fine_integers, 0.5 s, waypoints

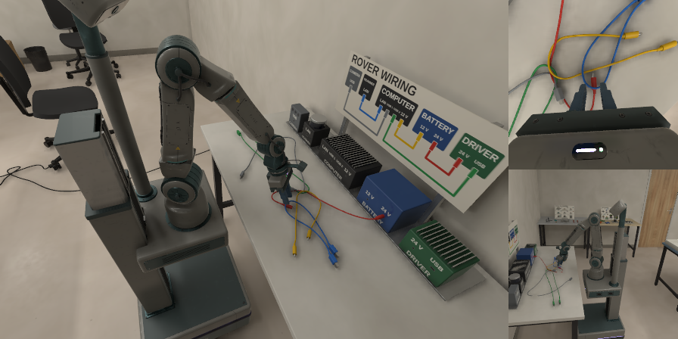R 395 -115 849, 26 -26 -93, -70 -72 0, 25. Base. Camera 21 -631 1540, 31 67 -67, 92 -38 4
39524,-11496,84851,27380,-11119,5131,2550,0,0,0

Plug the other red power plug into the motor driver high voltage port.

38914,-11043,81468,27565,-11343,4501,2250,-3,0,2
